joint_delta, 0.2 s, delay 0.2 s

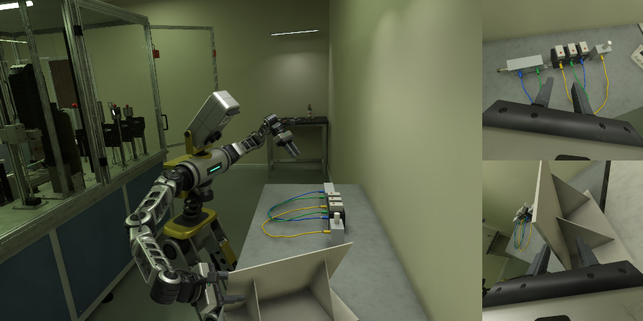R joints 68 70 -69 42 -31 89 -61, 491 -487 149, 42 80 -43, 62 -60 -51, 50. L joints 130 91 -89 131 -86 87 34, 371 329 305, 64 -9 -77, -14 -99 0, 36. Torso joints 401. Base. Camera 881 -1093 704, -48 83 -27, 87 48 -7

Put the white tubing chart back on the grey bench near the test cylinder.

R500499500498500501500458 L500499500500500500500500 B500500500
